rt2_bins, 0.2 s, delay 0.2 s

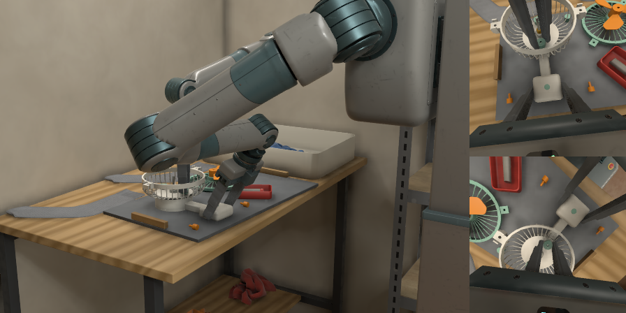R 610 49 73, 0 0 -100, -46 89 0, 24. L 492 55 32, 50 -2 -87, -5 -100 -1, 72. Base. Camera -400 1298 569, 54 -80 -25, -83 -56 0

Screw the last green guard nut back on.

0 128 128 128 129 130 42 227 128 128 128 128 128 128 133 128 128 128
